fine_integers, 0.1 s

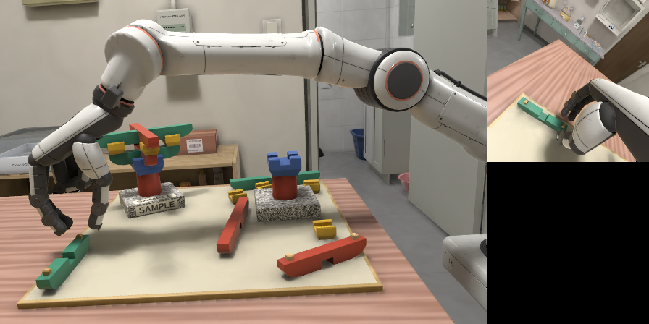R 896 114 74, -1 0 -100, 100 -3 -1, 32, tips 21 39 176, 34 93 178, 9 93 178, -14 58 94, -30 56 85. Base. Camera 611 768 324, 1 -97 -25, -100 1 -6
89579,11373,7381,-22493,-21797,67,3197,2132,3948,17628,3351,9267,17817,856,9283,17791,-1369,5754,9359,-3049,5557,8513,0,0,0

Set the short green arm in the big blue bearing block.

89753,11414,7222,-22550,-21779,-2,3205,2079,3984,17630,3357,9281,17822,854,9300,17798,-1372,5762,9366,-3016,5622,8474,-9,-2,0
